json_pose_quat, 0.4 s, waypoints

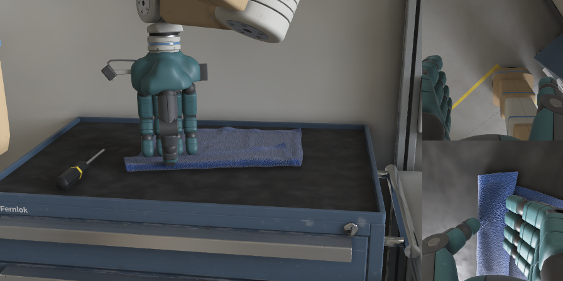R 343 -570 38, -12 6 -99, 86 -49 -13, 42, tips 0 -35 180, 43 32 183, 14 32 183, -14 32 183, -43 32 183. L 653 241 98, 0 0 -100, 0 -100 0, 156, tips 0 97 180, 43 -93 183, 14 -93 183, -14 -93 183, -43 -93 183. Camera -586 -41 407, 79 -53 -32, -56 -82 -3
{"right": {"position": [0.343, -0.570, 0.038], "rotation": [0.057, -0.862, -0.503, 0.034], "gripper": 0.042, "thumb": [0.000, -0.035, 0.180], "index": [0.043, 0.032, 0.183], "middle": [0.014, 0.032, 0.183], "ring": [-0.014, 0.032, 0.183], "little": [-0.043, 0.032, 0.183]}, "left": {"position": [0.653, 0.241, 0.098], "rotation": [0.001, -1.000, 0.000, 0.001], "gripper": 0.156, "thumb": [0.000, 0.097, 0.180], "index": [0.043, -0.093, 0.183], "middle": [0.014, -0.093, 0.183], "ring": [-0.014, -0.093, 0.183], "little": [-0.043, -0.093, 0.183]}}

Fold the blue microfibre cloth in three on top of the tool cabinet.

{"right": {"position": [0.329, -0.563, 0.036], "rotation": [0.053, -0.862, -0.503, 0.031], "gripper": 0.043, "thumb": [0.000, -0.036, 0.180], "middle": [0.014, 0.033, 0.183], "ring": [-0.014, 0.033, 0.183]}, "left": {"position": [0.652, 0.241, 0.098]}}
